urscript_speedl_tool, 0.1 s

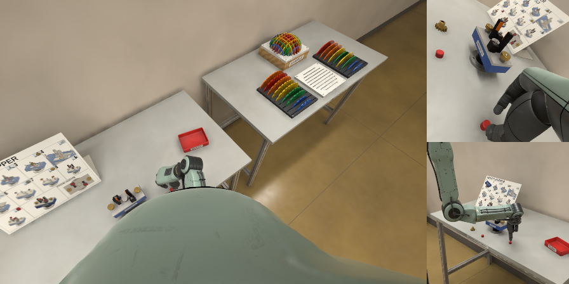R -207 937 337, 0 100 0, -99 0 14, 10, tips 20 36 148, 21 77 150, 8 53 80, -13 49 73. Base. Camera 988, 0 85 53, 100 0 0

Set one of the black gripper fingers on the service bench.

speedl(in_tool([0.013, 0.022, -0.210, -0.01, -0.02, 0.59]), a=5)
rq_move(233)
set_thumb([0.000, 0.000, 0.000])
set_index([0.000, 0.000, 0.000])
set_middle([0.000, 0.000, 0.000])
set_ring([0.000, -0.002, 0.010])
set_base([0.000, 0.000, 0.00])
